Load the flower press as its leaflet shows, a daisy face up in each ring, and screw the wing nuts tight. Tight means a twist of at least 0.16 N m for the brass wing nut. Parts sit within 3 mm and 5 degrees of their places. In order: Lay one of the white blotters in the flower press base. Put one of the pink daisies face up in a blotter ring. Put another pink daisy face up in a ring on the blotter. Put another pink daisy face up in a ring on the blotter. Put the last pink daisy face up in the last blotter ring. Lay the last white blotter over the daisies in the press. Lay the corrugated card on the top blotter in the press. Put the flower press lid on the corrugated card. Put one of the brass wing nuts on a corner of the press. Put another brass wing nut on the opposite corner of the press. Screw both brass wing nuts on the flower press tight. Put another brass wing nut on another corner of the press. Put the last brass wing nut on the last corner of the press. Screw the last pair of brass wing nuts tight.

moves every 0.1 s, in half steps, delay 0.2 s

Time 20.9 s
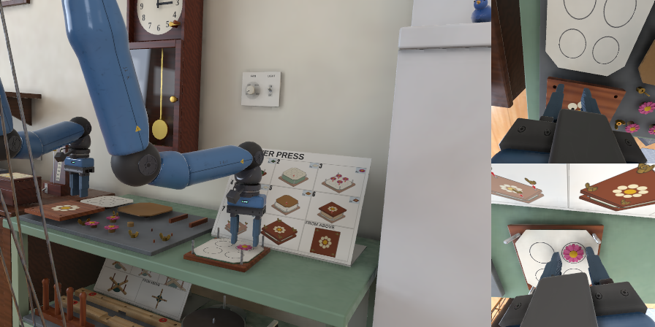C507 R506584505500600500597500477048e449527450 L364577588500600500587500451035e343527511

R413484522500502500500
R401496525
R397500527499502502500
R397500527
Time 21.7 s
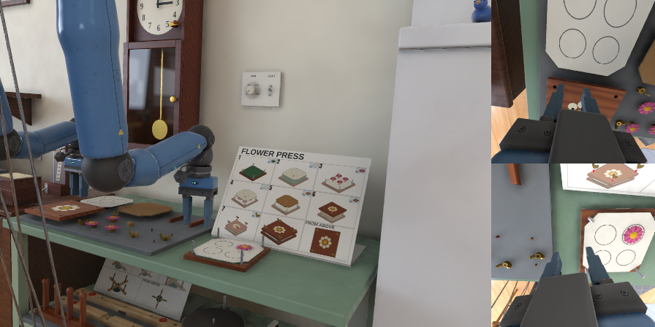C507 R471577515501600500597499475048e436530444 L364577588500600500587500451035e343527511

R395500529
R395500529502502501500
R395500529
R394500527500502503500
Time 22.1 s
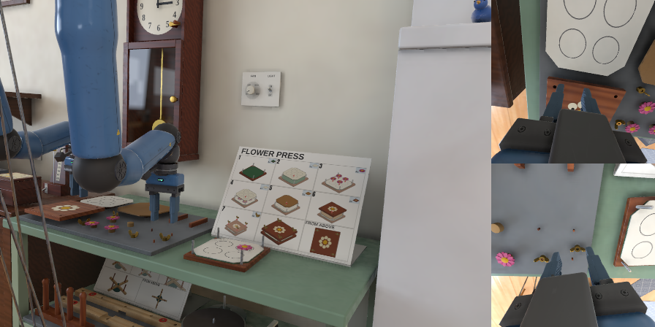C507 R447577520501600499596499473048e433530443 L364577588500600500587500451035e343527511

R397500527500504503500
R398500528
R415502523
R442500516
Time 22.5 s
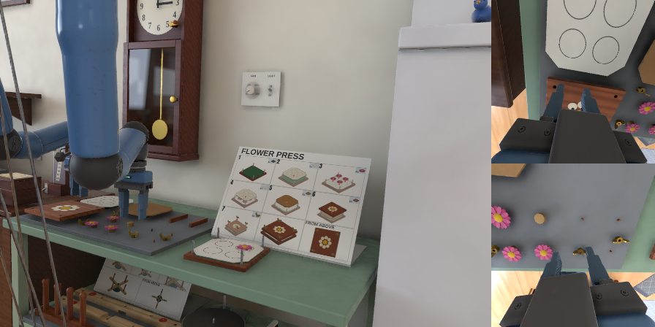C507 R424577526500600500596500471048e430530447 L364577588500600500587500451035e343527511

R468500509
hold
R499500502500502500500
hold
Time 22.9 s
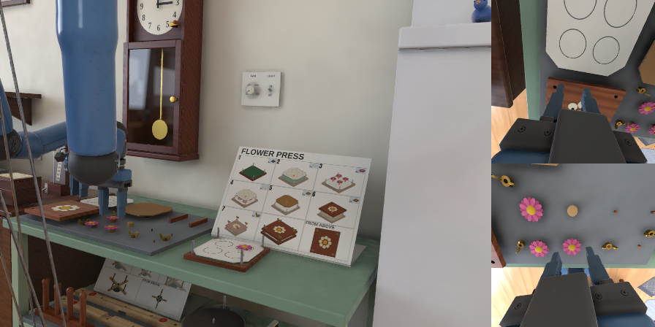C507 R411577530500600500596500471048e427529452 L363577588500600500587500451035e343527511

hold
R500510500
R501522498
R501534498
